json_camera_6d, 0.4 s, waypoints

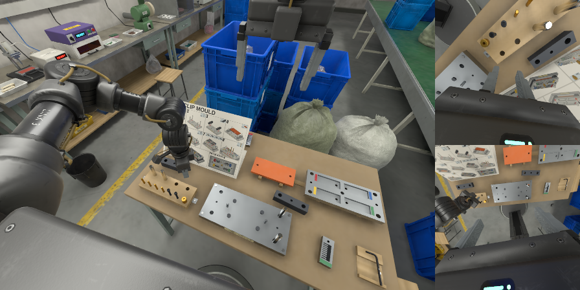R 104 -128 333, 0 66 75, 96 22 -19, 110. L -133 105 715, 0 66 75, -27 -73 63, 36. Base. Camera 755, 0 -65 -76
{"right": {"position": [0.104, -0.128, 0.333], "rotation": [0.288, -0.722, 0.629, 0.958, 0.217, -0.190], "gripper": 0.110}, "left": {"position": [-0.133, 0.105, 0.715], "rotation": [-0.963, 0.205, -0.177, -0.271, -0.726, 0.632], "gripper": 0.036}, "base": [0.000, 0.000, 0.000]}

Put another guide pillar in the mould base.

{"right": {"position": [0.105, -0.128, 0.331], "rotation": [0.288, -0.724, 0.627, 0.958, 0.218, -0.188], "gripper": 0.110}, "left": {"position": [-0.130, 0.105, 0.714], "rotation": [-0.963, 0.204, -0.178, -0.270, -0.727, 0.631], "gripper": 0.036}, "base": [0.025, 0.001, 0.075]}
